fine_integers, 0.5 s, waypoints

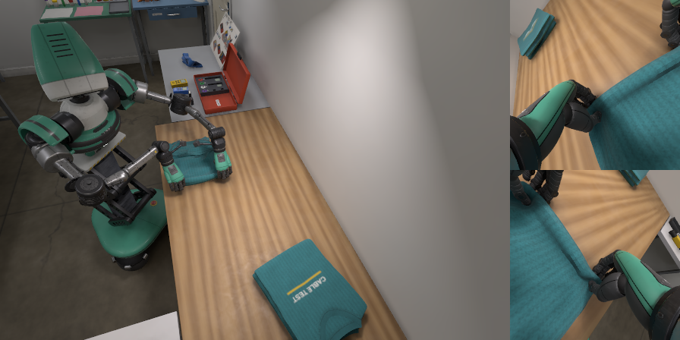R 473 5 18, -16 8 -98, 87 -46 -18, 6, tips 16 41 121, 21 61 125, 4 63 124, -13 61 122, -28 63 110. L 625 145 20, -11 14 -98, -64 75 18, 7, tips 16 -40 122, 21 -61 124, 4 -64 124, -13 -62 122, -28 -63 109. Base. Camera 1112 -672 1100, -23 63 -74, 92 38 4
47337,549,1792,-25561,-15436,1422,603,1606,4110,12140,2058,6148,12459,422,6280,12434,-1281,6119,12189,-2757,6326,10959,62472,14539,1975,10606,-28900,-2634,746,1582,-3983,12170,2075,-6094,12387,394,-6364,12440,-1291,-6176,12202,-2777,-6332,10899,0,0,0

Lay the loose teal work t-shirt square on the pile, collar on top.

47206,686,1672,-25570,-15433,1443,0,1823,6247,11149,1994,4619,11961,407,5578,12226,-1282,5783,12192,-2754,6075,10959,62383,14796,1636,10606,-28881,-2637,0,1866,-6636,10864,2037,-4545,11801,431,-5451,12181,-1297,-5848,12116,-2780,-6018,10898,6,1,1
